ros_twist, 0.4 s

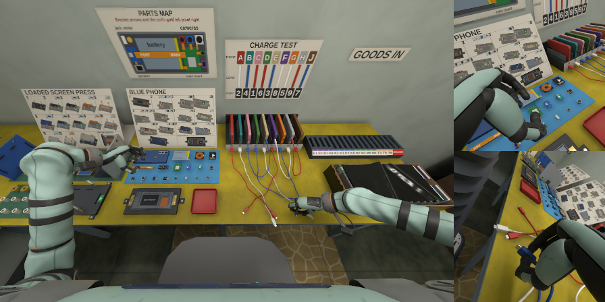R 272 -261 846, -2 16 -99, 36 92 14, 0, tips 16 31 90, 16 44 92, 6 38 53. L 378 283 1012, -8 -57 -82, -99 15 0, 14, tips 14 -21 91, 14 -58 91, 6 -37 62. Base. Head 0 49. Camera 97 -1 1442, 62 0 -79, 0 -100 0

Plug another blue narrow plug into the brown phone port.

right_twist: {linear: {x: -0.023, y: 0.013, z: -0.084}, angular: {x: 0.01, y: 0.01, z: 0.51}}
right_gripper: {position: 0.000}
right_thumb: {thumb_x: 0.000, thumb_y: -0.010, thumb_z: 0.005}
right_index: {index_x: 0.000, index_y: 0.008, index_z: 0.005}
right_middle: {middle_x: 0.000, middle_y: 0.000, middle_z: 0.003}
left_twist: {linear: {x: 0.000, y: 0.000, z: 0.000}, angular: {x: 0.00, y: 0.00, z: 0.00}}
left_gripper: {position: 0.015}
left_thumb: {thumb_x: 0.000, thumb_y: 0.000, thumb_z: 0.000}
left_index: {index_x: 0.000, index_y: 0.000, index_z: 0.000}
left_middle: {middle_x: 0.000, middle_y: 0.000, middle_z: 0.000}
cmd_vel: {linear: {x: 0.000, y: 0.000}, angular: {z: 0.000}}
head: {pan: 0.00, tilt: 0.00}
